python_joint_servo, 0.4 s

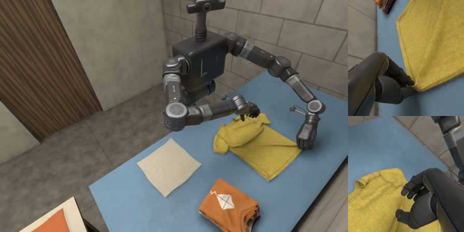R joints 85 39 -96 112 103 -41 -29, 362 0 952, -2 14 -99, -5 99 14, 29, tips 15 25 124, 21 68 126, 4 69 125, -12 70 122, -28 72 109. L joints 71 23 -86 44 119 -49 -87, 635 140 827, 26 -1 -96, -10 99 -4, 0, tips 16 -37 126, 22 -50 126, 4 -49 126, -12 -47 122, -28 -49 109. Torso joints 323. Base. Camera 756 -721 1712, -61 39 -69, 61 79 -9
right.servo_j([1.486, 0.674, -1.677, 1.954, 1.791, -0.722, -0.512])
right.gripper.move(0.029)
right.move_thumb(0.015, 0.025, 0.124)
right.move_index(0.021, 0.068, 0.126)
right.move_middle(0.004, 0.069, 0.125)
right.move_ring(-0.012, 0.070, 0.122)
right.move_little(-0.028, 0.072, 0.109)
left.servo_j([1.247, 0.406, -1.498, 0.762, 2.069, -0.853, -1.519])
left.gripper.move(0.000)
left.move_thumb(0.016, -0.037, 0.126)
left.move_index(0.022, -0.050, 0.126)
left.move_middle(0.004, -0.049, 0.126)
left.move_ring(-0.012, -0.047, 0.122)
left.move_little(-0.028, -0.049, 0.109)
torso.move(0.323)
base.move(0.000, 0.000, 0.000)

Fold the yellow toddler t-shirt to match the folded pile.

right.servo_j([1.530, 0.521, -1.771, 1.958, 1.522, -0.623, -0.116])
right.move_thumb(0.015, 0.024, 0.124)
right.move_middle(0.004, 0.070, 0.125)
left.servo_j([1.246, 0.405, -1.497, 0.759, 2.070, -0.854, -1.521])
left.move_thumb(0.017, -0.059, 0.118)
left.move_index(0.020, -0.040, 0.122)
left.move_middle(0.005, -0.042, 0.122)
left.move_ring(-0.012, -0.048, 0.122)
left.move_little(-0.028, -0.050, 0.109)
